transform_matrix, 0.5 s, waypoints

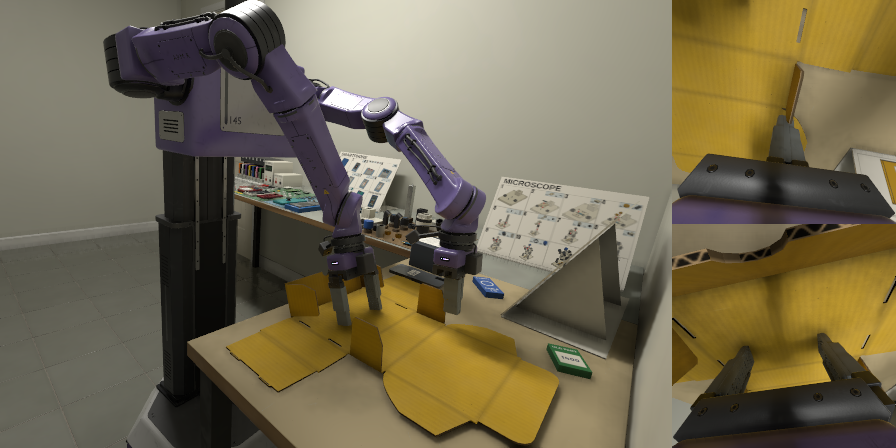R 502 -26 769, 35 -3 -94, 8 100 0, 90. L 648 81 798, 11 -1 -99, 8 100 0, 0. Base. Camera 829 -576 1106, -58 78 -25, 78 61 9
right matrix: -0.934 0.083 0.349 0.502 0.078 0.997 -0.029 -0.026 -0.350 0.000 -0.937 0.769; gripper: 0.090
left matrix: -0.990 0.081 0.114 0.648 0.081 0.997 -0.010 0.081 -0.114 -0.001 -0.993 0.798; gripper: 0.000
base: 0.000 0.000 0.000

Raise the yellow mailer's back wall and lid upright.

right matrix: -0.937 0.089 0.337 0.501 0.083 0.996 -0.034 -0.026 -0.339 -0.004 -0.941 0.762
left matrix: -0.975 0.079 0.208 0.608 0.076 0.997 -0.021 0.086 -0.209 -0.004 -0.978 0.833
